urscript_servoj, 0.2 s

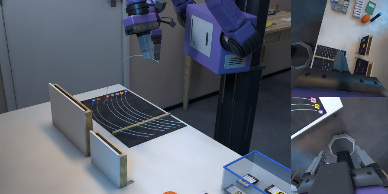R joints 152 12 53 115 -13 -72 86, 358 -10 138, 0 0 -100, 0 -100 0, 94. L joints 146 -10 -32 67 32 -102 -61, 538 423 282, -12 39 -91, 94 35 2, 0. Torso joints 587. Camera 899 1374 613, -32 -85 -42, -94 34 2
servoj([2.6603, 0.2010, 0.9322, 2.0038, -0.2310, -1.2507, 1.4957]) # right
rq_move(0) # right
servoj([2.5406, -0.1658, -0.5607, 1.1675, 0.5630, -1.7723, -1.0585]) # left
rq_move(255) # left
set_torso([0.587])

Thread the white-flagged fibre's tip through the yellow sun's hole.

servoj([2.5919, -0.1159, -0.5421, 1.1904, 0.4562, -1.6389, -1.3317]) # left
